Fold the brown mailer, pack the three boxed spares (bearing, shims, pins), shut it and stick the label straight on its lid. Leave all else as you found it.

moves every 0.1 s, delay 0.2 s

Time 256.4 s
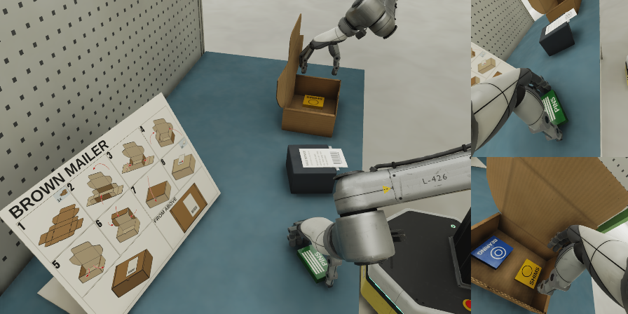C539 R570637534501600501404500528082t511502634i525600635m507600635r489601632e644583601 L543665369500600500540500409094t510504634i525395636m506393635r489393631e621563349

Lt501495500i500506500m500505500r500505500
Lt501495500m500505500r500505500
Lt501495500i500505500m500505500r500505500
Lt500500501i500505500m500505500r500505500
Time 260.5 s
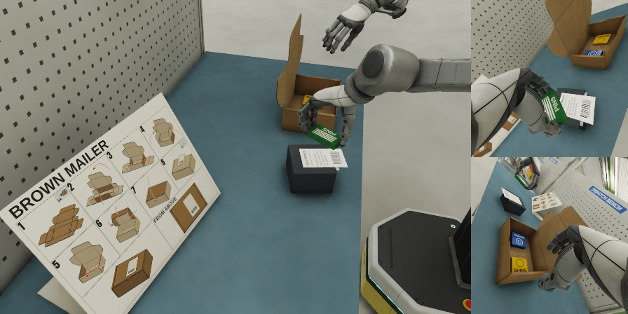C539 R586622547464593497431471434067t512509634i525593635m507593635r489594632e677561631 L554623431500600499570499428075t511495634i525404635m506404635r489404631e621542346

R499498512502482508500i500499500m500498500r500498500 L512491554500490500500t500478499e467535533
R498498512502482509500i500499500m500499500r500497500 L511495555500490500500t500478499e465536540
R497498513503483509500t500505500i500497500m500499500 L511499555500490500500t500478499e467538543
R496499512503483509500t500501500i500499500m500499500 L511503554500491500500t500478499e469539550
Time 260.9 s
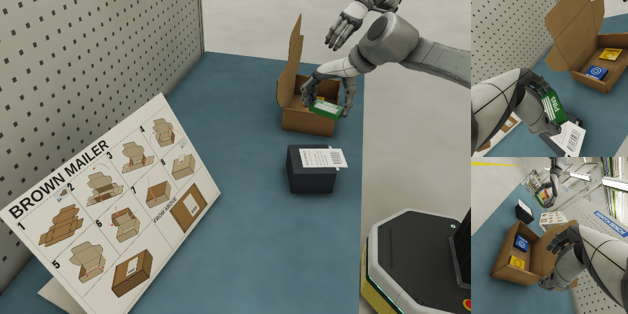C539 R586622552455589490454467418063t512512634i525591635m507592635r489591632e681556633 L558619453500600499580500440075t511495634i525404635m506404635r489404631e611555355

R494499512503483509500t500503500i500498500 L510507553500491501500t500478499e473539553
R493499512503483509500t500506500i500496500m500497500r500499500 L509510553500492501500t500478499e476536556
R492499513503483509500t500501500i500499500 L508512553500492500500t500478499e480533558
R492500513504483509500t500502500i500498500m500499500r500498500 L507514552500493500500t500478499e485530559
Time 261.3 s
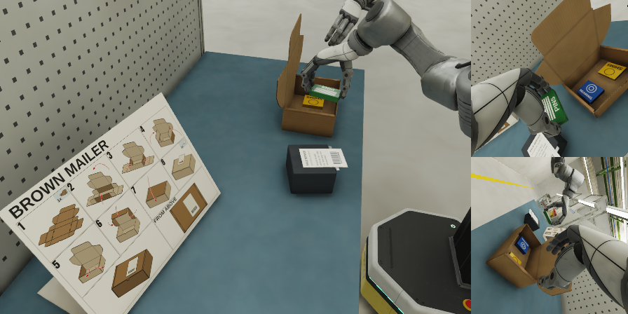C539 R583622556447583481480466408059t513514634i525589635m507590635r489589632e680553633 L561620475500600500588500452075t511495634i525404635m506404635r489404631e598570374

R491500512504483509500t500498500i501500500m500498500 L508516552500493501500t500478499e489528559
R489500512504483509500t500501500i500499500m500499500r500498500 L508517551500493501500t500478499e493525559
R488500512504483509500t500499500m500498500 L507517551501493501500t500478499e497523558
R487500512505483509500m500499500r500498500 L505520546501494500500t500478499e502521552
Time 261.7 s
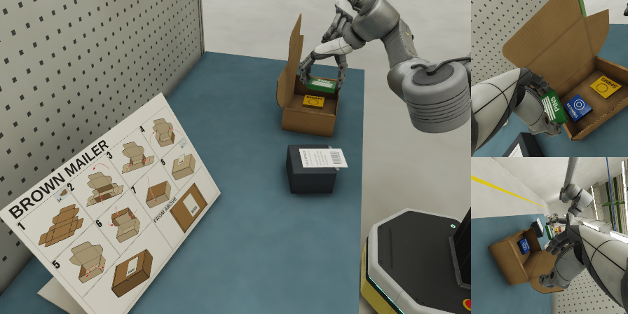C539 R579622562442576471508470405054t513516634i525586635m507588635r489588632e675551632 L564627497500600499592500462075t511495634i525404635m506404635r489404631e591582398

R487500512505483509500t500500499i500499500m500498500 L504526538500495500500t500478499e506520543
R486499512505483509500t500501500m500499500 L501534526500497501500t500478499e509520530
R486500512505483509500t500505500i500497500m500499500 L499542513501498501500t499478499e512521517
R485500511505484509500t500501501i500499500m500499500r500499500 L498547504t499478499e514521507
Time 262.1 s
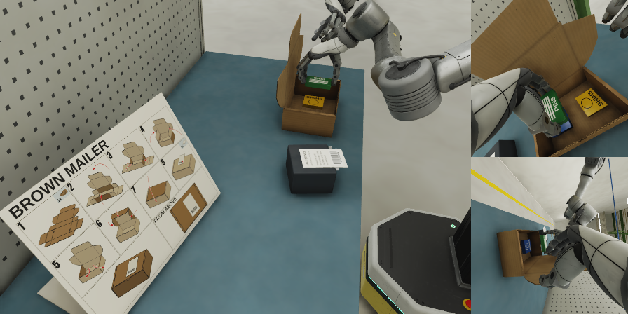C539 R574622567440570461535478409054t513516634i525586635m507586635r489586632e667552628 L566636517500600499596499470075t511495634i525404635m506404635r489404631e590590420

R484500511505484509500t500502500i500498500 L497545499t499478499e513519503
R484499512506483509500t500506499i500496499m500497499r500498500 L498539498t499478499
R484500513506483509500t500501500i500499500m500498500 L499532497t499478499
R487499510505487507500t500499500 L500522497t499489500i500506500m500503500r500502500
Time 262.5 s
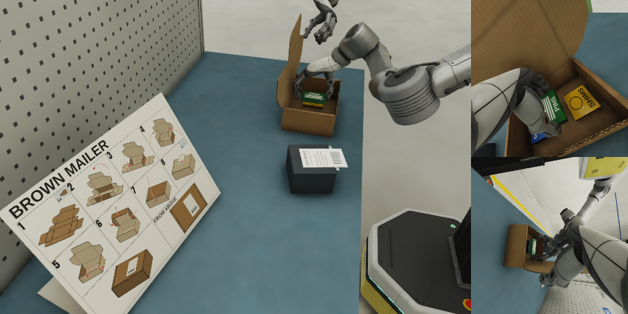C539 R568623572442565450558489419050t513518634i525584636m507585635r489585632e658554623 L565654521500600499596500472075t511495634i525404635m506404635r489404631e595597425

L500510497t500499500i500500501m500501500r500500501
R499498499 Lt500501500i500499500m500499500r500499500
Rt500499500 Lm500499500r500499500
Lt500501500i500499500m500499500r500499499
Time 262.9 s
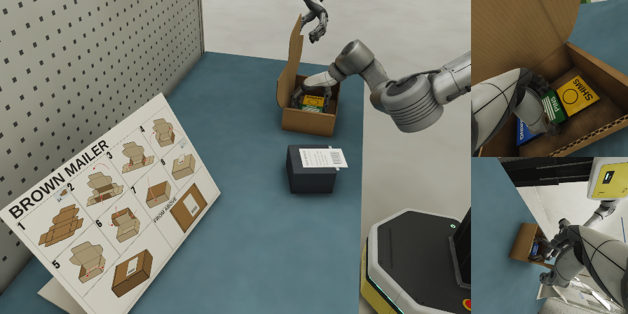C539 R563623576446562443572500431047t513520634i525583635m507583635r489584632e649556617 L564664521500600500596500472076t511496634i525404635m506403635r489404632e598602425

Li500499500m500498500r500498500
Lt499504500i500495500m500495500r500495500
Lt499507500i500492500m500492500r500491500
Lt499505500
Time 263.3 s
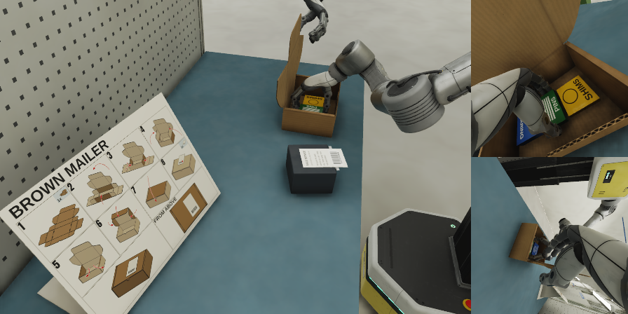C539 R563623576446563444572500430048t513519634i525583635m507583635r489584632e649556617 L564664521500600500596500472080t511498634i525402636m507402635r489402631e598602425

hold
hold
hold
Lm500498500
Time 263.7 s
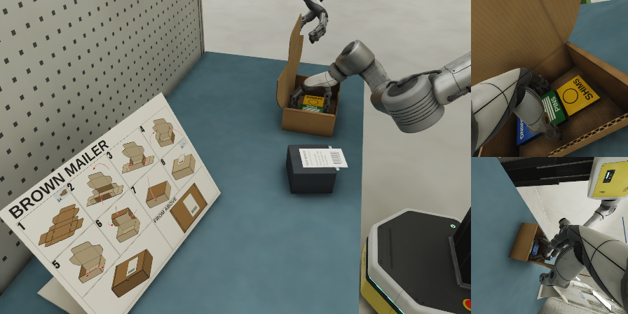C539 R563623576446563444572500430048t513519634i525583635m507583635r489584632e649556617 L564664521499600500596500472093t510504634i525394636m507394636r489394631e598602425

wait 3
Lm500499499
R501498497 L500499498
L500499497
R501498497
hold
hold
L502481499t500499500i500501500m499501500r500501500
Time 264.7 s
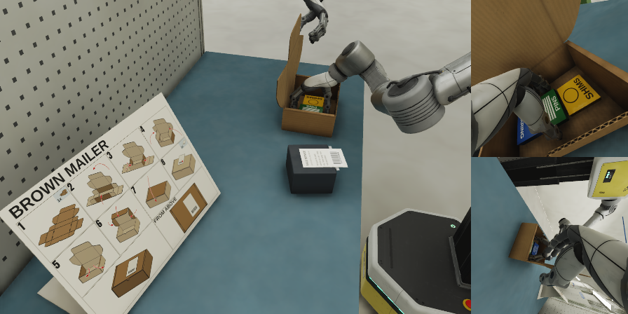C539 R563623575446563444572500430048t513519634i525583635m507583635r489584632e649556617 L564664521499600500596501472093t510504634i525394636m507394635r489394631e598602424

L504463498t500495501i500502501m500502501r500504500e490486498
L505453497499502501500t500489502i499506501m500504501e486481497
L505454495498504502500t500487501i499507501m500505500r500505500e486480495
L505462492497509504500t500501499i500500499m500502500r500502500
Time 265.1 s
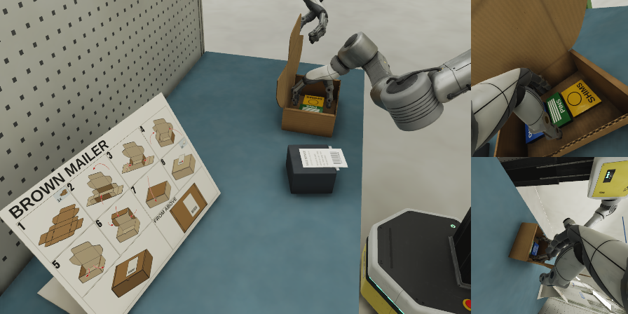C539 R562623575446563444572500430048t513519634i525583635m507583635r489584632e649556617 L565655520499600500596501472090t510501634i525395636m506395635r489396631e596600424

L505471489496513507500t500503499i500500499m500504500r500504500
L506479486495516508500t500503499i501500499
L506482485495517509500t500498500i500503500m500505500r500503500
L505486484495517508500t500500499i500501500m500500499
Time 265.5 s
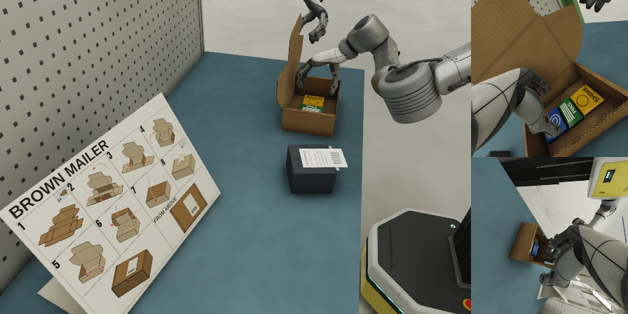C539 R562623575446563444572500430048t513519634i525583635m507583635r489584632e649556617 L566642517491600496591507459082t511497634i525399636m506400636r489400631e591592419

L505489484495517508500t500496500i500503500m500502500r500502500
L505492483495518508500t500501500i500501500e496483478
L505495482495518508500t500497500i500504500m500503500r500502500
L505496481495518507500t500496500i500502500m500501500
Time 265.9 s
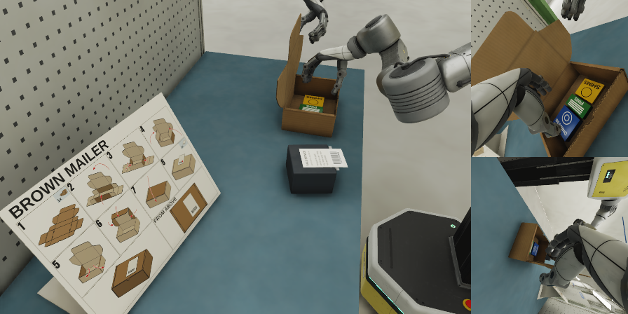C539 R562623575446563444572500430048t513519634i525583635m507583635r489584632e649556617 L568637511477597493577513437076t511495634i525402636m506402635r489403631e589586411

L505496480495518506500t500490500i500504500m500502500r500502500
L504494479496518506500t500499500i500501500
L503493477496519506500t500498500i500502500m500502500r500502500
L504493476496519506500t500503500r500501500e503477469
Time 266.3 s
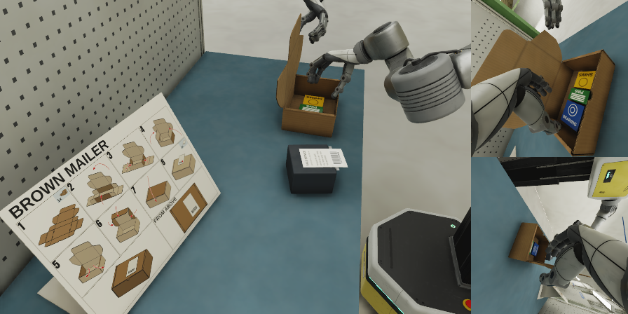C539 R562623575446563444572500430048t513519634i525583635m507583635r489584632e649556617 L569635503465594493556515419067t512489634i525405636m506405635r489405631e589579400

L503492475496519506500t500501500m500502500r500502500
R501498499 L502491475497519505500t500498500m500501500r500501500
L502491474497519504500t500493500i500503500m500502500r500502500
L500490474498519504500t500499500i500502500r500501500
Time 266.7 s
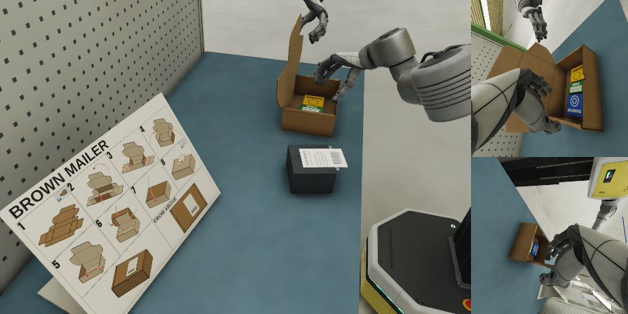C539 R562623575446563444572500430048t513519634i525583635m507583635r489584632e649556617 L570633494455589498531514406068t512491634i525406636m506407635r489407631e590570387

L499490474498519504500t500497500i500503500m500502500r500502500
L498489474498519504500t500503500i500501500r500501500
L496489475499519504500t500501500i500501500m500502500r500502500
L494490476500520504500i500501500r500501500
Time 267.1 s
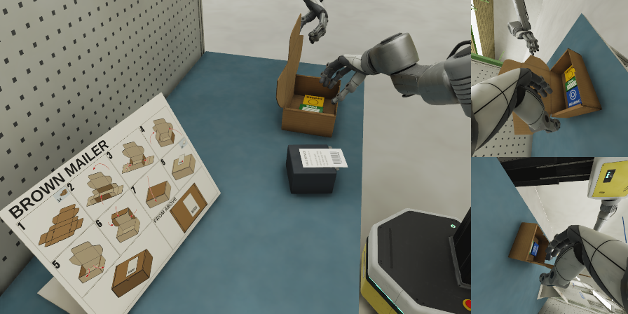C539 R562623575446563444572500430048t513519634i525583635m507583635r489584632e649556617 L570629484450586508504511401062t512487634i525409636m506409635r489408631e595559374

L492490477500520504500t500499500r500502500
L490490479500520503500t500497500i500502500r500501500
L488490481500519503500t500492500i500504500m500502500r500502500
L485491484501519504500t500500499i500501500m500501500r500501500
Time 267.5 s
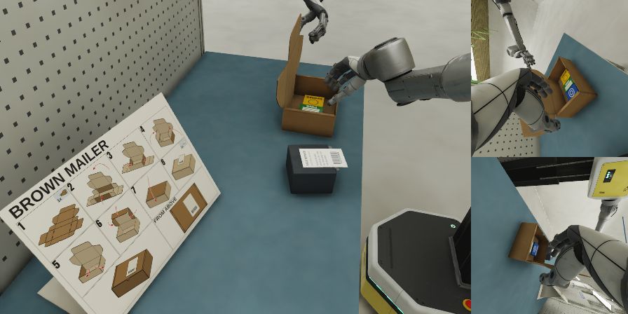C539 R562623575446563444572500430048t513519634i525583635m507583635r489584632e649556617 L567625475449583522475510404061t512488634i525410636m506410635r489410631e601548364

L482493486501520504500t500496500i500503500m500503500r500502500
L480494489502520503500t500502500i500501500m500502500r500501500
L479494491502519503500r500502500
L477496494503519504500r500501500
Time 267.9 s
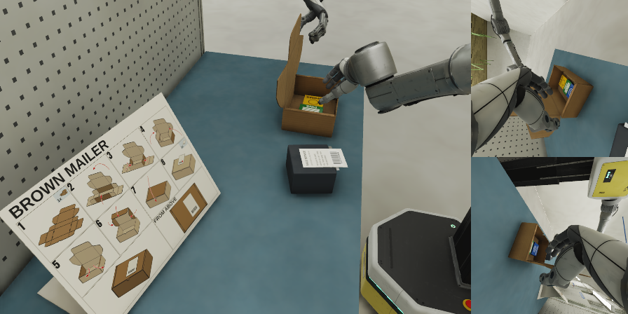C539 R562623575446563444572500430048t513519634i525583635m507583635r489584632e649556617 L561622469453580537448509415055t513484634i525413636m506412635r489412631e602540362

L474497498503519505500t500499500i500501500m500501500r500502500
L472498501503519505500t500499500r500501500
L471499503503519505500i500502500m500502500r500502500
L469500504504519505500t500496500i500502500r500501500
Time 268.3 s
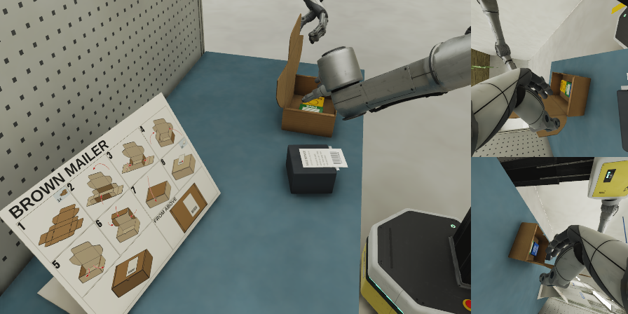C539 R562623575446563444572500430048t513519634i525583635m507583635r489584632e649556617 L552621468460575553427508433054t513484634i525414636m506413636r489413631e599539366

L468501506504518505500t500499500r500501500
L466502509505518506500t500497500i500502500m500501500r500501500
L465502511505518506500t500499500m500502500r500502500
L465503512505518507500t500496500i500502500
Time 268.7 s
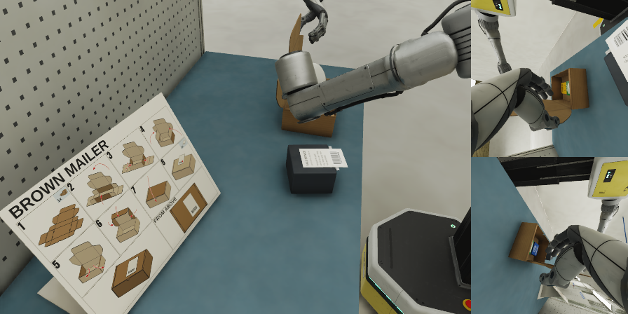C539 R562623575446563444572500430048t513519634i525583635m507583635r489584632e649556617 L539621470472569566411506455050t513482634i525416636m506415636r489415631e590545378

L467503512504516506500t500501500i500501500
L480501509503510504500t500501500
Li500499500
hold
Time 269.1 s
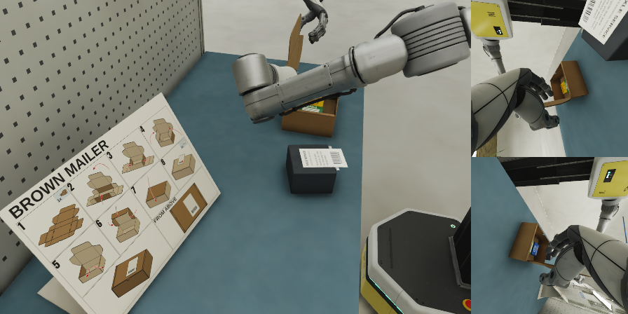C539 R562623575445563444572500430048t513519634i525583635m507583635r489584632e649556617 L525623474485562577402501479047t513480634i525418636m506417635r489416631e582556399

hold
L502498499
hold
R500499497r500497500 L503499504t500499500i500501500r500503500
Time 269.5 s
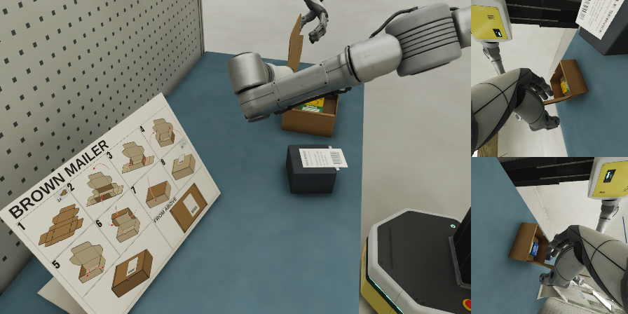C539 R563623575445563444572500430048t513519634i525583635m507583635r489584632e649556617 L525623475484561577402500480048t513481634i525417636m506417635r489416631e581558403

R499498490500501500500t500505500i500497500m500499500 L508499508t500494499i500504499m500502499
R498498485t500501500i500498500r500498500 L512498512500501501500t500498500i500502500m500502500r500501500
R497498483t501504500i500495500m500495500r500497500 L513497514t501496500i500504500m500505500r500503500
R495498483t501504500i500495500m500495500r500494500 L511497515t500497500i500504500r500505500
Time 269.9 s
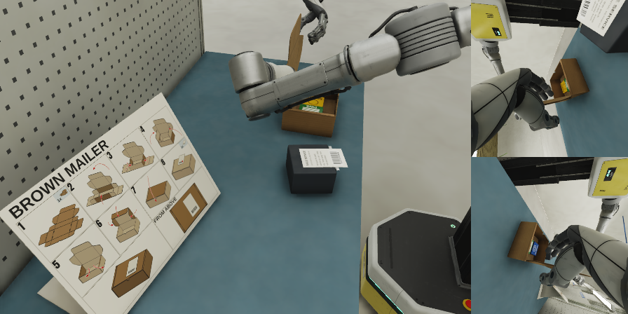C539 R562623573445563445571500430045t514521634i525581635m507582635r489581632e649556617 L526623477484562577402500480044t514479634i525419635m506418635r489419631e581558403

R494498484i500495500m500495500 L509499514t501496500i500505500m500505500
R495498485t501504500i500495500m500495500r500494500 L509499513t501496500i500505500m500505500r500505500
R497498487t501503500i500496500m500495500 L508498511i500504500m500505500r500504500
R499498491t501503500i500495500m500495500r500495500 L507498508t501497500i500505500m500505500r500505500
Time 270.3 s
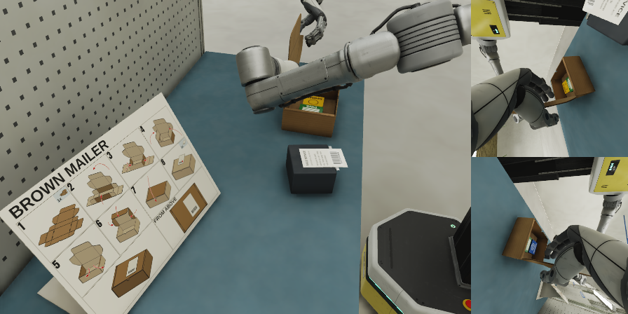C539 R559623566445563445571500430035t514525634i525576635m506577635r489576632e647556615 L529623484484562577402499481035t514475634i525424635m506423635r489424631e581556403

R500498494t501504500i500496500m500495500 L505498505t501497500i500505500m500505500r500504500
R500499496i500495500m500495500r500495500 L504498503t501496500i500505500m500505500r500505500
R500499497t501504500i500496500m500496500 L503498502i500504500m500504500r500499500
Rt501504500i500495500m500495500r500495500 L504498501t501496500i500505500m500505500
